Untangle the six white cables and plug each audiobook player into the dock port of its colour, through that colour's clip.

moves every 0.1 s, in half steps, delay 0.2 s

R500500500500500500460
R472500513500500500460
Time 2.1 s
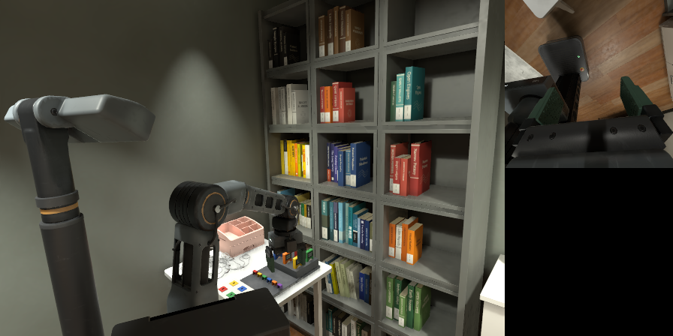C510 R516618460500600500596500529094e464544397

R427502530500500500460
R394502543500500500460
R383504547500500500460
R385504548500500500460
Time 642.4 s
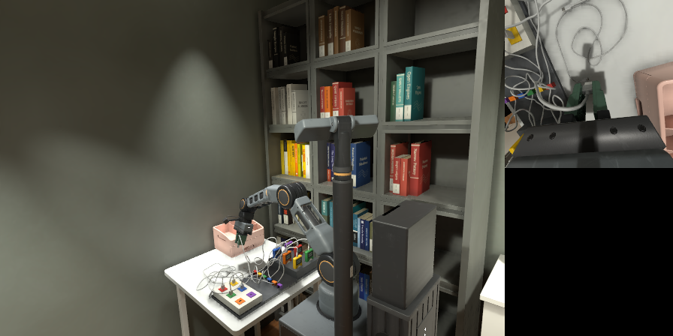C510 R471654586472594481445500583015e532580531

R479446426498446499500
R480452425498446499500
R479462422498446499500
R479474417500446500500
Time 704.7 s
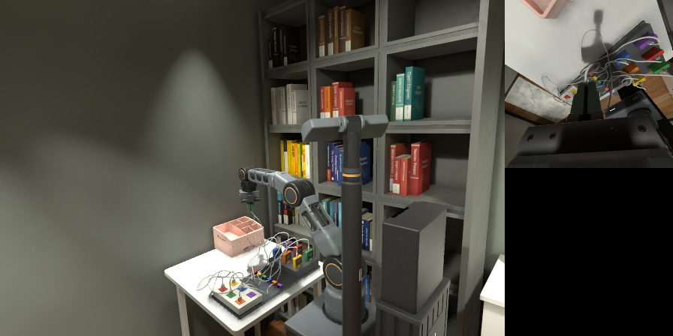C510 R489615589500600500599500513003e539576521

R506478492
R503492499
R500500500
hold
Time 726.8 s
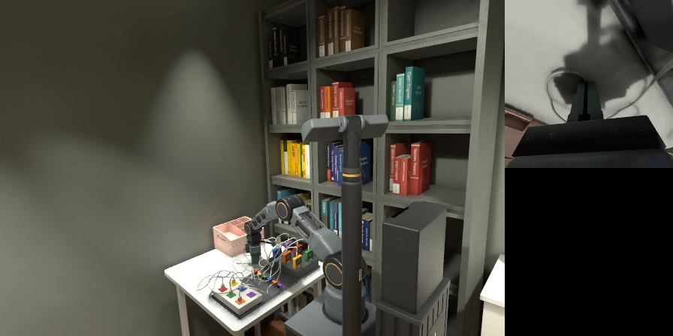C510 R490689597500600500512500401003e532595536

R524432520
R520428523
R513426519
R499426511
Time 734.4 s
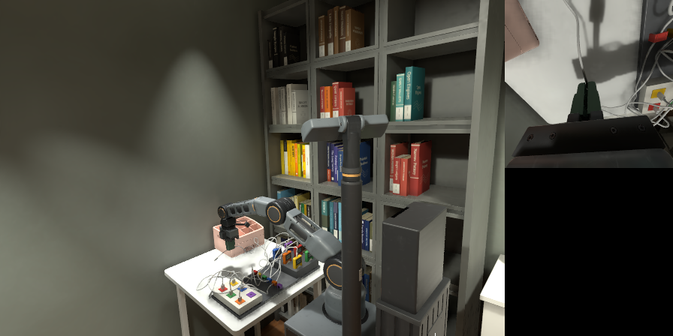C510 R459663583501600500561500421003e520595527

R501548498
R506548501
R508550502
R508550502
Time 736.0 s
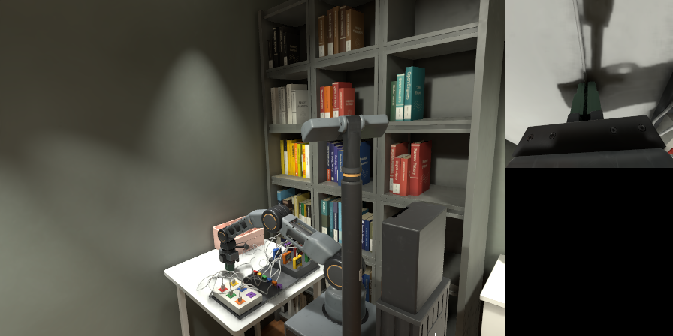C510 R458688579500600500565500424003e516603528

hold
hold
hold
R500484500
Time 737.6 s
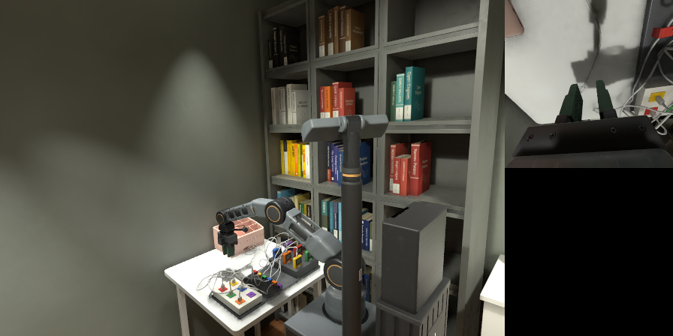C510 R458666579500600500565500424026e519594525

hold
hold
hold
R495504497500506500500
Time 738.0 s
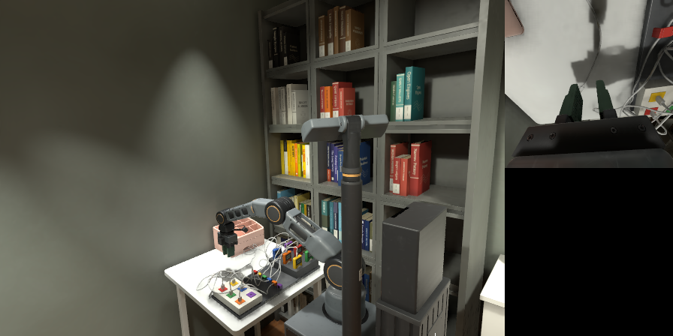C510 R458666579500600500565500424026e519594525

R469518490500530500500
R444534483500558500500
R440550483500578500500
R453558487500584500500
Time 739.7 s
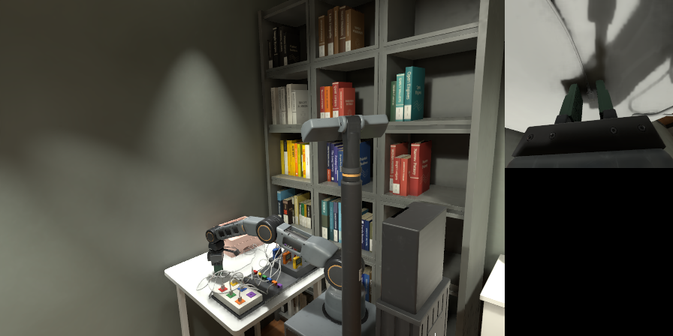C510 R444687576500600500502500400026e509614526

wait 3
R498500499500500500474
hold
hold
R500500500
hold
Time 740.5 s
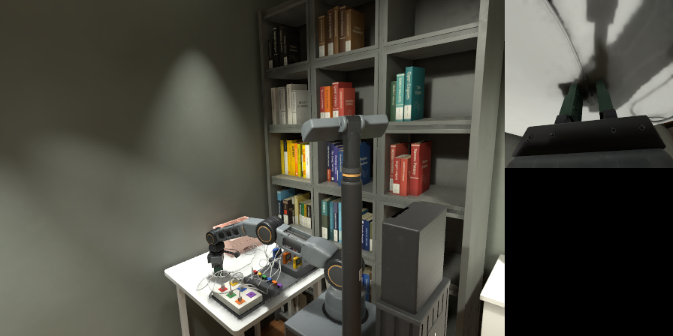C510 R444689576500600500502500400026e509615527

hold
hold
hold
hold
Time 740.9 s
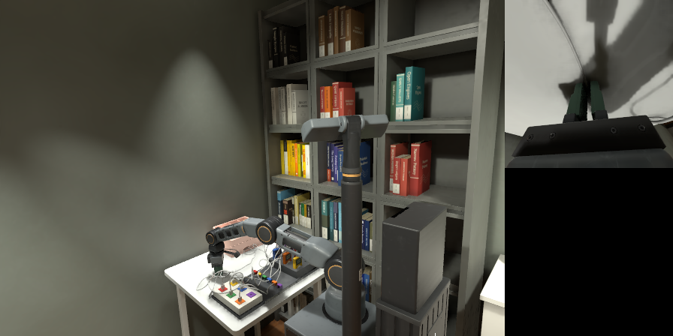C510 R444689576500600500502500400010e509615526

hold
R507464503500496500500
R515432507500486500500
R520420509500452500500
R521438507498418499500
R526454516498398499500
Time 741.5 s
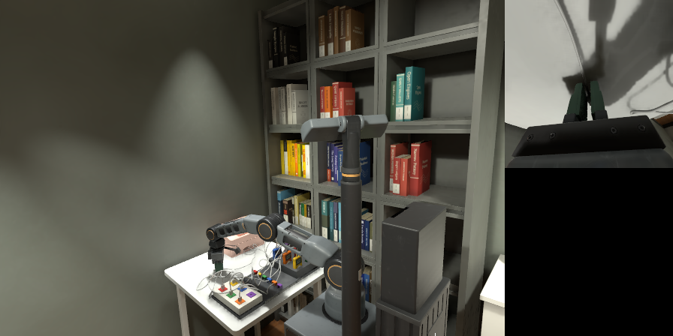C510 R446682577500600500506500400010e510610526

R535466525500394500500
R541478535500394500500
R545482536501396498500
R548484540501396498500
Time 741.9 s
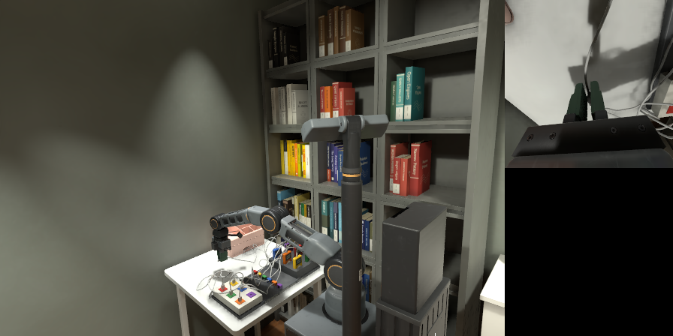C510 R451671580500600500566500425010e514603527

R549488538500394500500
R550496534498394499500
R554508532498396499500
R555518523500400500500
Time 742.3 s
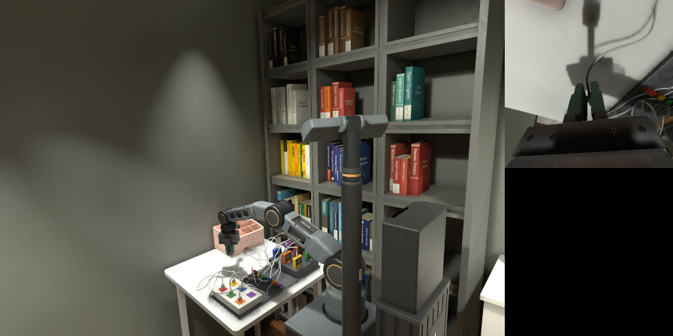C510 R461668588500600500599500490010e519600530

R558526514500410500500
R557534496500444500500
R553536481500478500500
R539526478
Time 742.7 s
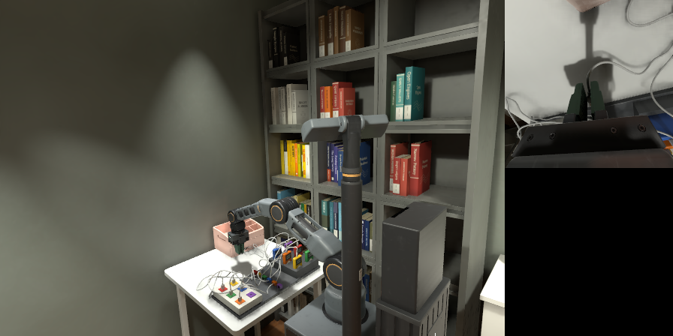C510 R472671593500600500582500557010e525596532

R517514488
R504506495
hold
hold
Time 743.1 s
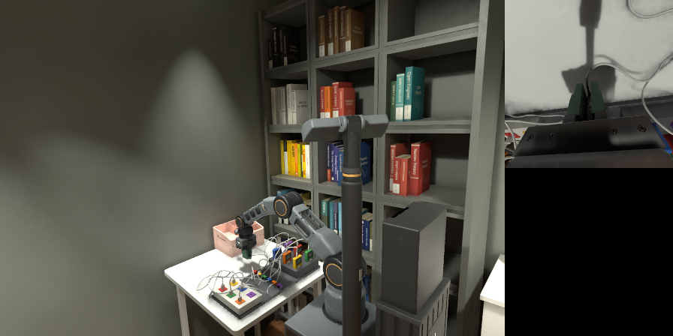C510 R480677590500600500576500565010e528591531

hold
R510510483516500512500
R522520462530500525500
R531522448538500531500
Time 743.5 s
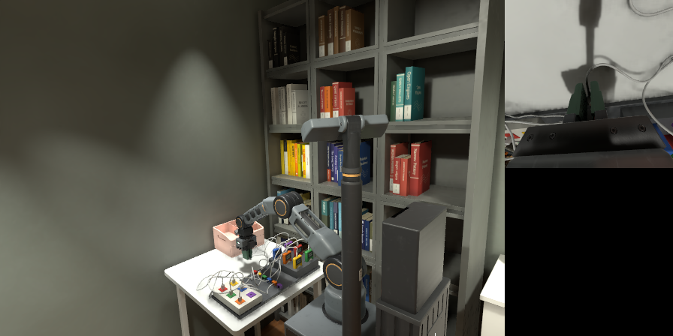C510 R480677590499600500576500565010e528591531

R528520454535500529500
R518512471520500518500
hold
hold
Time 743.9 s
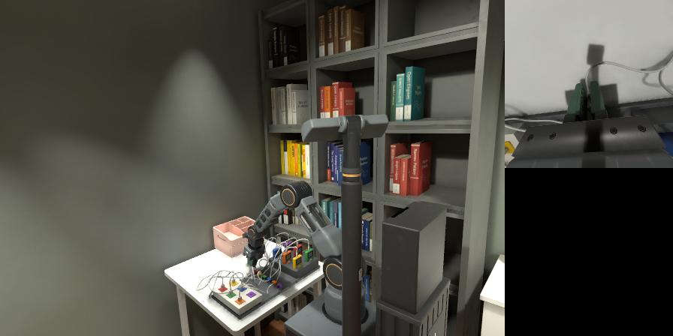C510 R486682580479595525576500565010e535577521

R500500500500500500500
R500500500
hold
R500500500500500500508
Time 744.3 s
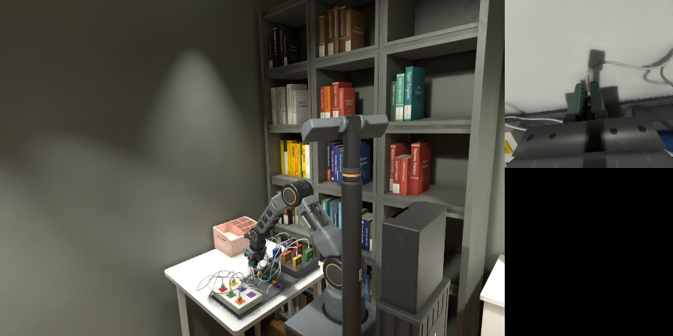C510 R486682580478594526576500565010e536576520

R500500500
hold
hold
hold
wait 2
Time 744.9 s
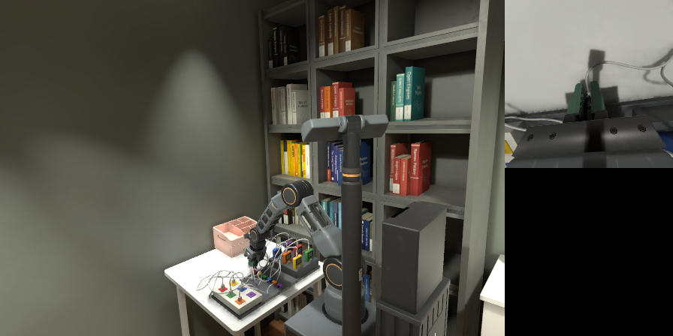C510 R486682580478594526576500565011e536576520

hold
R504510495
R507518490
R510516489
R509508491
R509498491
R507494490
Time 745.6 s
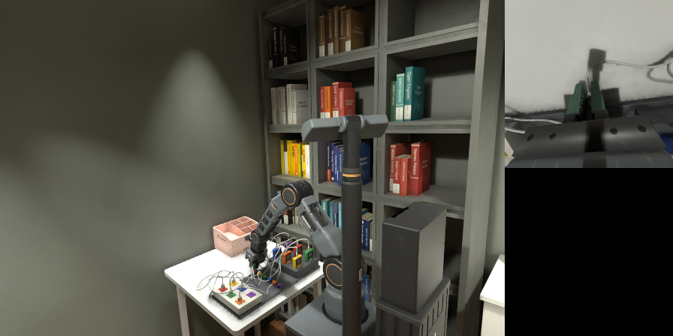C510 R487685579478594526576500565011e536576520

R510492487494500495500
R511494485487500490500
R513496486483500485500
R513500486480500482500
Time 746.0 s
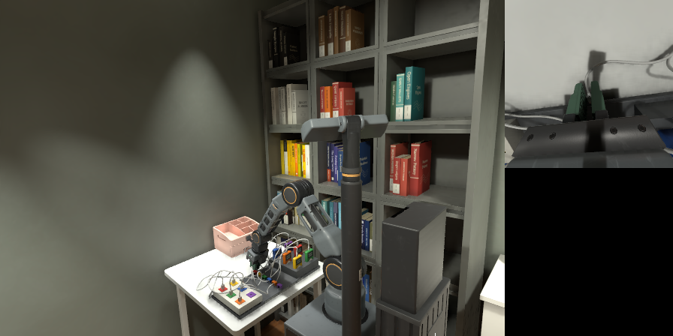C510 R489684577478594525576500565011e537575519

R513502486478500481500
R510506487476500480500
R508506488478500481500
R507504490481500484500
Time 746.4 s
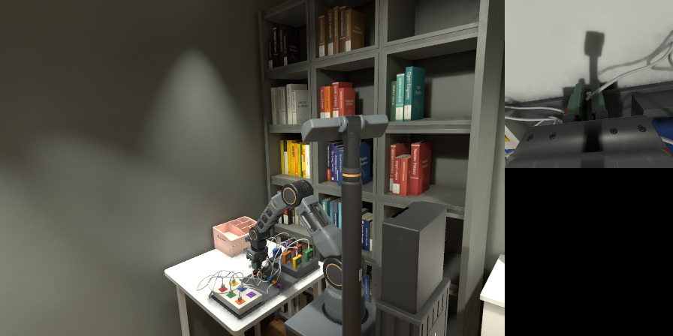C510 R491683575489599513576500565011e536576520

R506502492487500490500
R505502494
R504502495
hold
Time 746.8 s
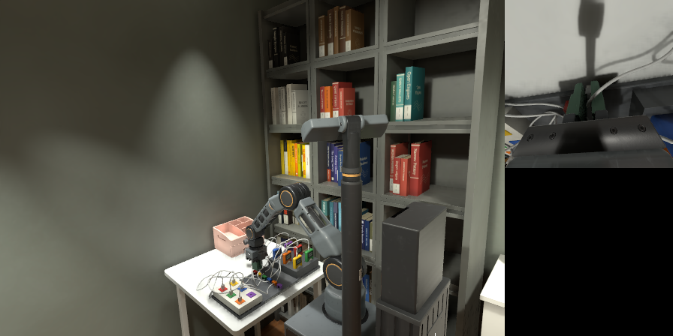C510 R492684573500600500576500565011e534580523

hold
R503502497500500500490
R501502498
R490496513
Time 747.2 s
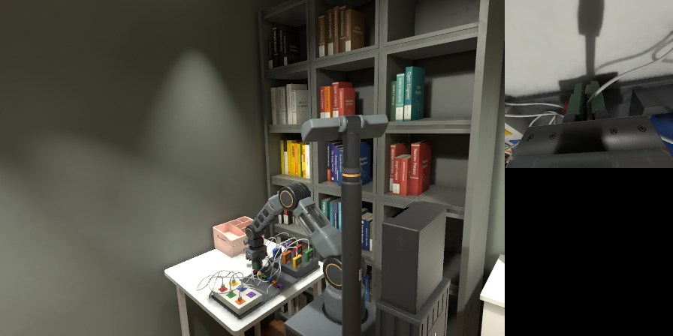C510 R492684573500600500576500565011e534579523

R478492527
R480492524
hold
hold
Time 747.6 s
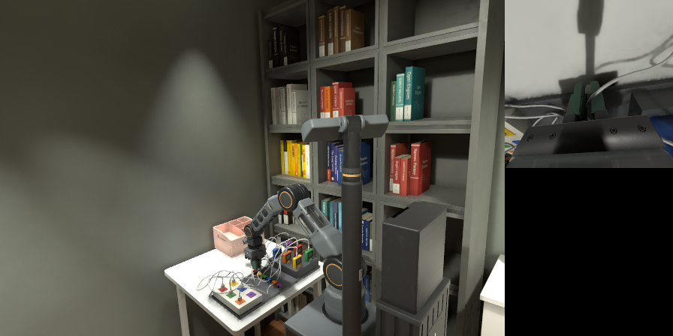C510 R490683576500600500576500565011e533581524

hold
R499500502
hold
hold
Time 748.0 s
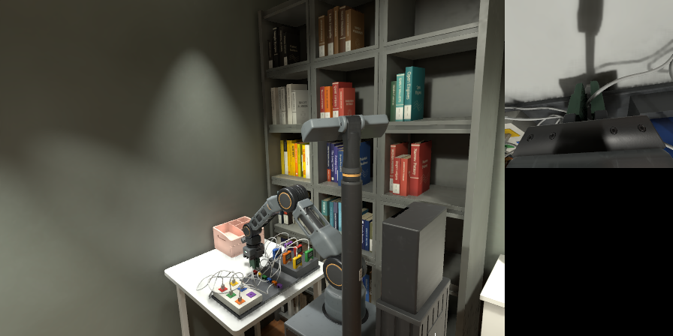C510 R489683577500600500576500565010e532582524

hold
R500506500500500500509
R500512500
R500516500
R500514500
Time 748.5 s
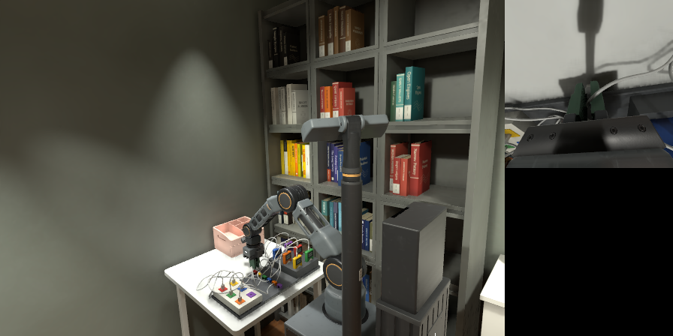C510 R489683577500600500576500565010e532582525

hold
hold
hold
R501504498498500499490
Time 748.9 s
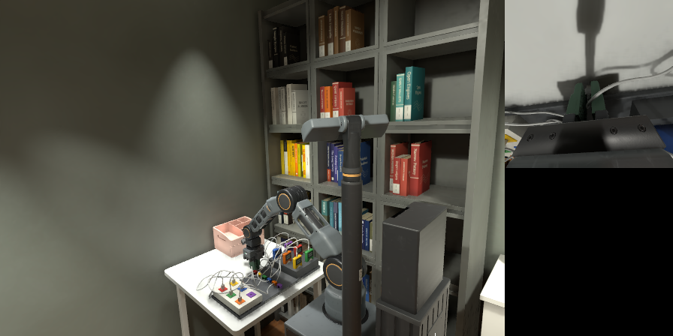C510 R489685577500600500576500565011e532583525

R501498498
R501482498
R500462500
R500452500
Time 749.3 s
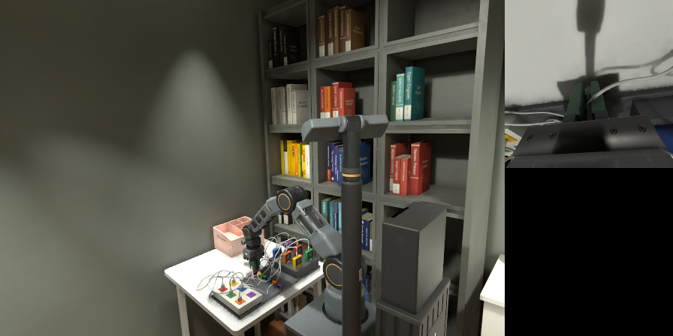C510 R489684577500600500576500565011e532582525

R500454500
R500470500
hold
hold
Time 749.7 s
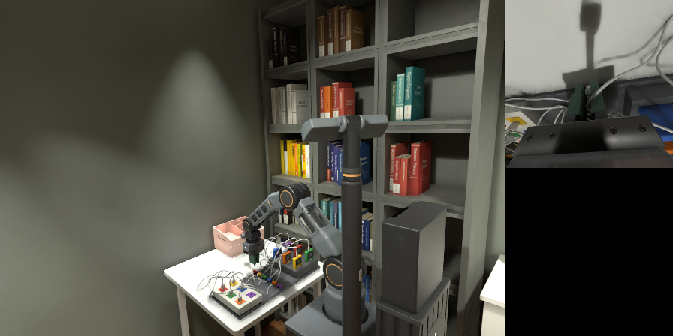C510 R489676577500600500576500565010e534579523

hold
hold
R489452499500482500500
R477402498500462500500
R475372497502454501500
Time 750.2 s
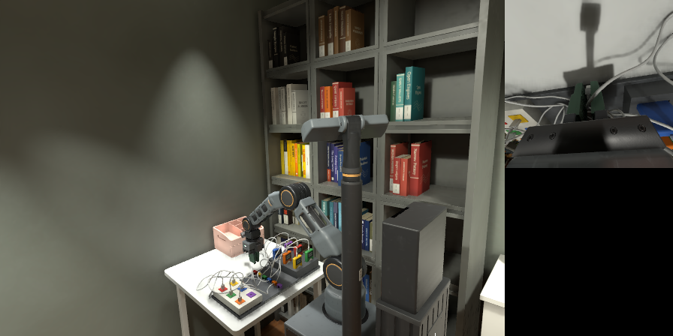C510 R489675577500600499575500566010e534579522

R480376500500456500500
R487374505504456502500
R492374507507458503500
R499372513514458509500
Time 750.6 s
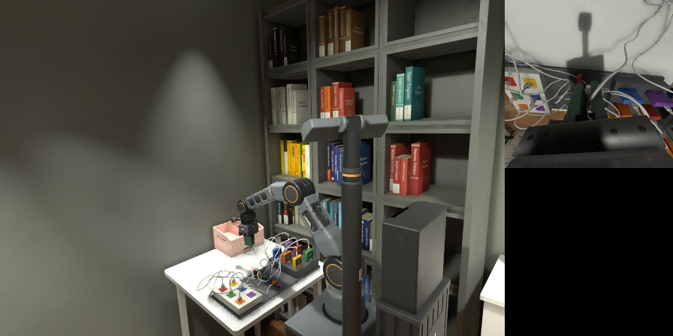C510 R484649577500600500551500586010e537573516

R501374516520460514500
R504374520525462514500
R509374519527464513500
R510378520528466511500
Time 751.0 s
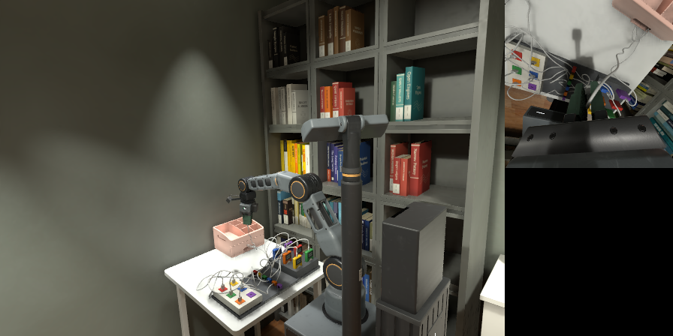C510 R484623579491599511524492597010e543568511

R513374519533466511500
R512372517537466511500
R513370515543466511500
R516370514550468512500
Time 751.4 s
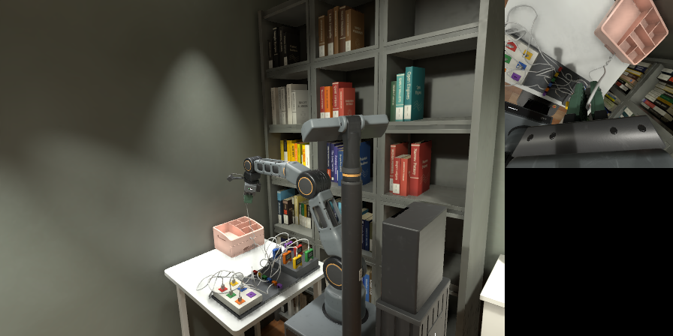C510 R486593584476592530498468595010e550562503

R516370512554470512500
R519370511559472510500
R519370511562474509500
R524368511566478506500
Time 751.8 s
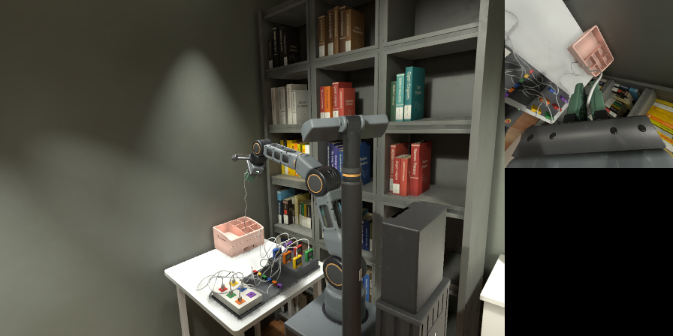C510 R489570586462577552484439578010e556560497

R525368507566484506500
R529370505563492512500
R530366503561498520500
R534366503555504528500
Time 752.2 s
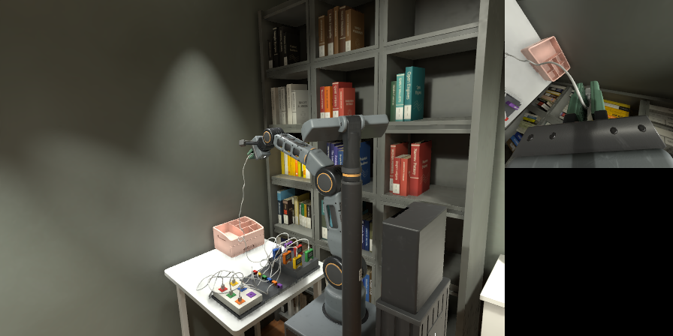C510 R494542588449545574479411540010e562557489

R533370500550506530500
R534380498545506527500
R529398498536506523500
R521434499522504515500
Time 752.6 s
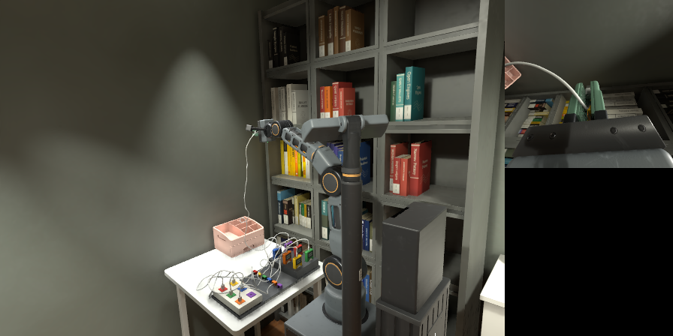C510 R501515588447504585497400503010e566557484

R509472500
R502494501501500503500
R499500502
hold
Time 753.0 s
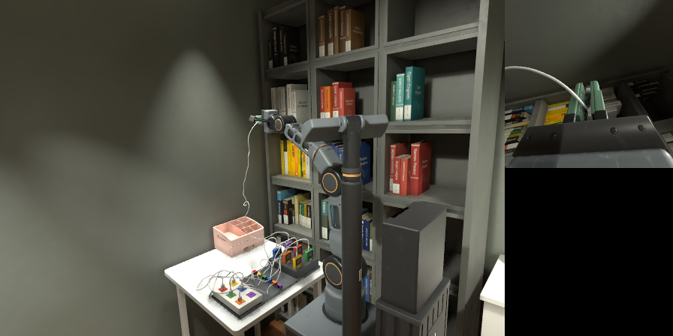C510 R505503587449488585506401489010e566557484

hold
hold
hold
hold
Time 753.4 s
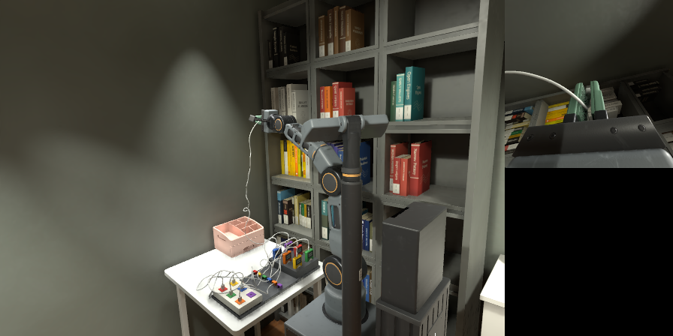C510 R505503587449487585507401489010e566557484

hold
hold
hold
hold
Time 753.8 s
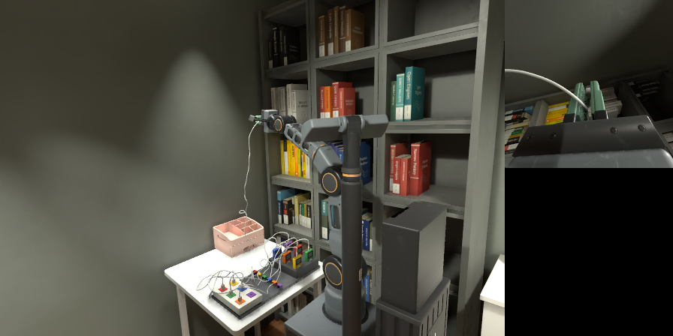C510 R505503587449488585506401489010e566557484

hold
hold
hold
hold
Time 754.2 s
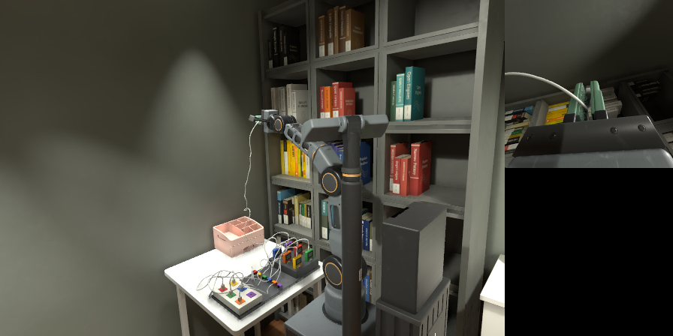C510 R505503587449488585506401489010e566557484

hold
hold
hold
hold
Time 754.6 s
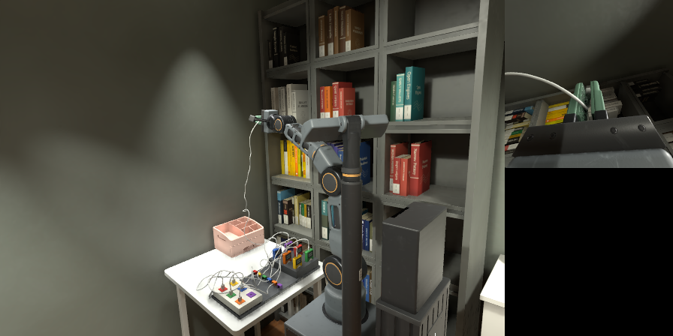C510 R505503587449488585506401489010e566557484

hold
hold
hold
hold
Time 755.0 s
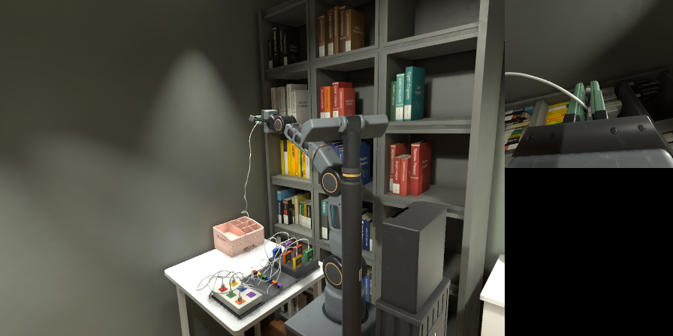C510 R505503587449488585506401489010e566557484

hold
hold
hold
hold
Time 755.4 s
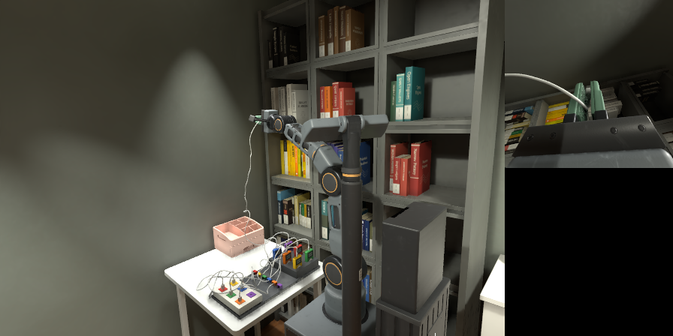C510 R505503587449488585506401489010e566557484

hold
hold
hold
hold
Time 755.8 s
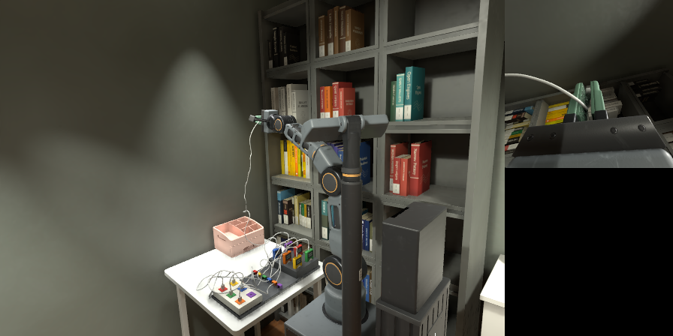C510 R505503587449488585506401489010e566557484

hold
hold
R498506499498500499500
R489542490488496492500
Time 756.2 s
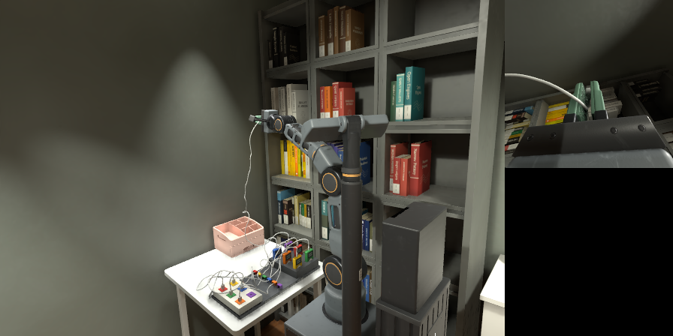C510 R505503587449488585506401489010e566557484

R481580480476494485500
R481600469467492480500
R487602465463492476500
R501600461461494475500
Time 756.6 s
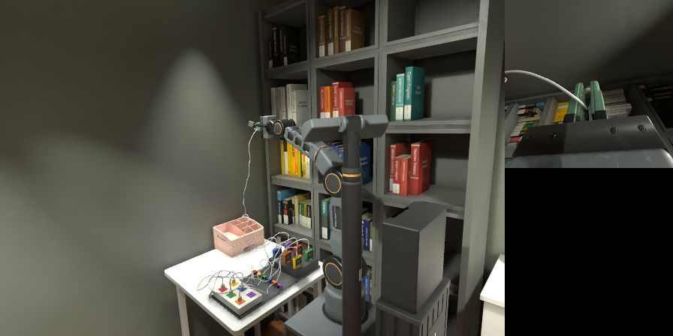C510 R502514585447501585500400500010e568557482

R510596454461496475500
R520590443463496476500
R529584438466498478500
R534580436464504488500
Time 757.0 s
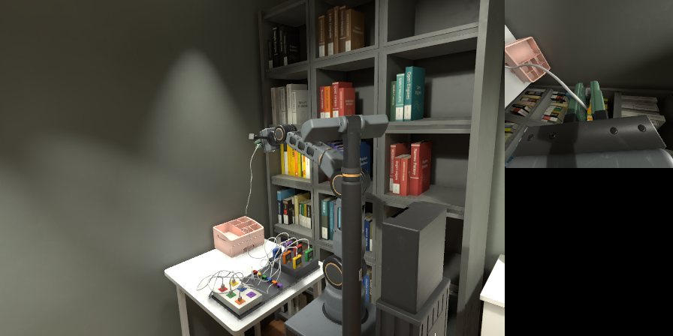C510 R503535576446532578482405526010e572557475

R537578435456514500500
R537578435448524511500
R538578436446532517500
R542578438443538518500
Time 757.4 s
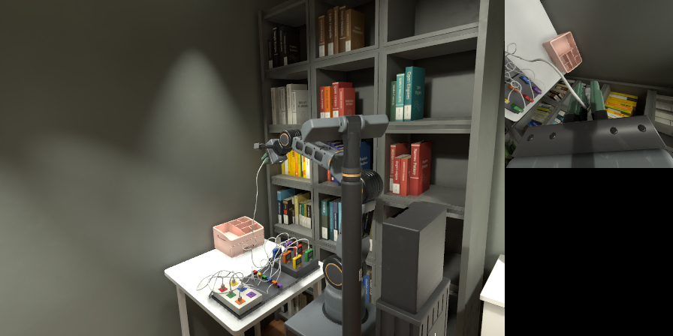C510 R510551562452555568479417553010e578558467

R544580439443544513500
R545580441443548509500
R543582441442552506500
R538584443443552504500
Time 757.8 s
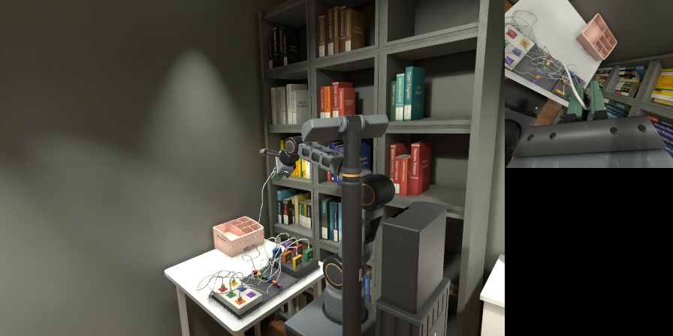C510 R519568549463575554507444583010e584561459

R531586442443554500500
R522588442447554495500
R514588442453552492500
R501588445459546488500
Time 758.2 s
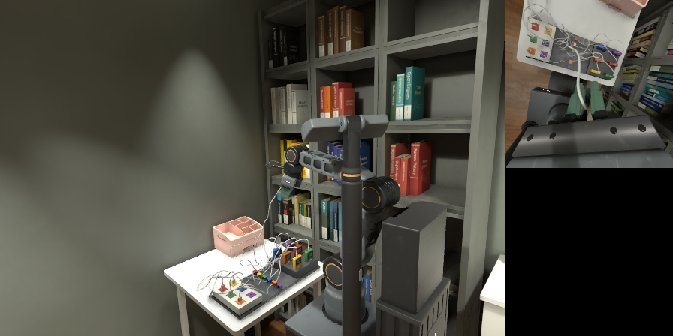C510 R526585537478592531541480589010e586562456

R491588447465544486500
R484578453470538484500
R484568458474534486500
R487546472483520490500
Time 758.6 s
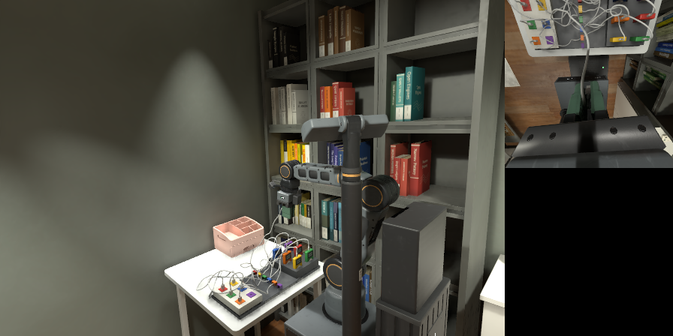C510 R526605525496600507570498571010e588561461

R492524488
hold
hold
R500500500
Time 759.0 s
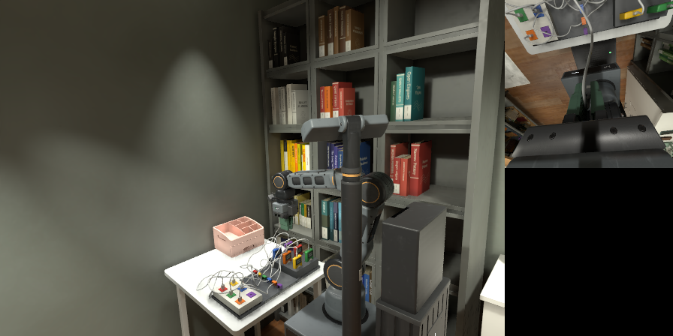C510 R524612521501600500576500565010e586560464

hold
hold
hold
hold
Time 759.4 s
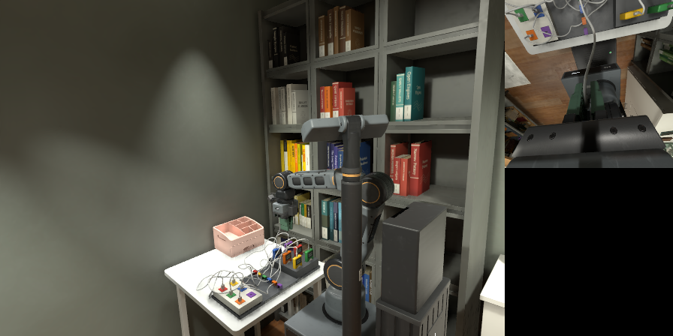C510 R524612521500600500576500565010e587560464

hold
hold
hold
hold
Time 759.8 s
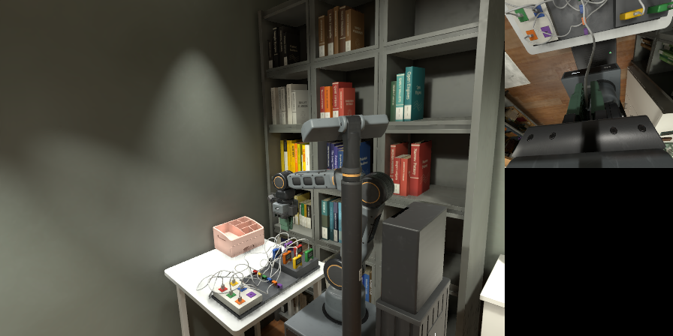C510 R524612521500600500576500565010e587560464

hold
hold
hold
hold
